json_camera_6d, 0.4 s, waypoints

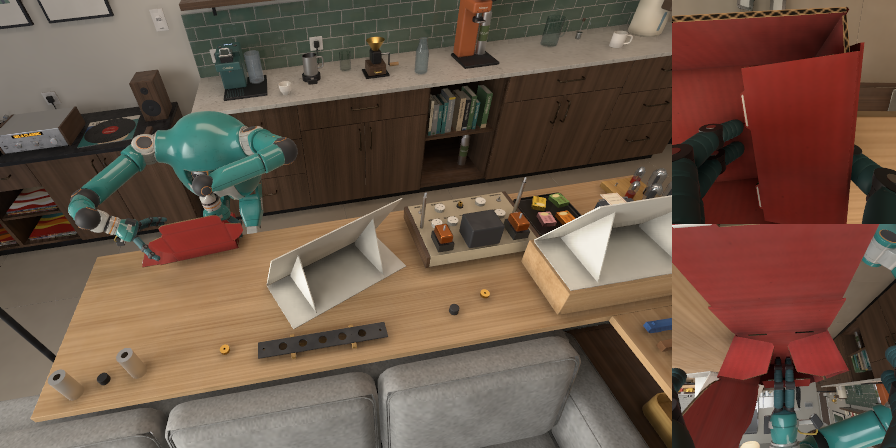R -614 55 1360, 79 31 53, -23 -66 72, 126, tips 0 -94 132, 12 94 134, -12 94 134. L -398 44 1402, 12 72 69, 98 -17 0, 76, tips 0 47 146, 12 -46 147, -12 -46 147. Base. Camera 1854, -7 -73 -68
{"right": {"position": [-0.614, 0.055, 1.360], "rotation": [-0.571, 0.688, 0.448, -0.225, -0.655, 0.721], "gripper": 0.126, "thumb": [0.000, -0.094, 0.132], "index": [0.012, 0.094, 0.134], "middle": [-0.012, 0.094, 0.134]}, "left": {"position": [-0.398, 0.044, 1.402], "rotation": [-0.119, -0.677, 0.727, 0.985, -0.173, 0.001], "gripper": 0.076, "thumb": [0.000, 0.047, 0.146], "index": [0.012, -0.046, 0.147], "middle": [-0.012, -0.046, 0.147]}, "base": [0.000, 0.000, 0.000]}

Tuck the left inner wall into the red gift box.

{"right": {"position": [-0.569, 0.062, 1.383], "rotation": [-0.570, 0.688, 0.449, -0.224, -0.656, 0.721], "gripper": 0.126, "thumb": [0.000, -0.095, 0.131], "index": [0.012, 0.095, 0.133], "middle": [-0.012, 0.095, 0.133]}, "left": {"position": [-0.396, 0.049, 1.406], "rotation": [-0.131, -0.677, 0.724, 0.981, -0.193, -0.004], "gripper": 0.077, "thumb": [0.000, 0.046, 0.145], "index": [0.012, -0.045, 0.147], "middle": [-0.012, -0.051, 0.147]}, "base": [0.000, 0.000, 0.000]}
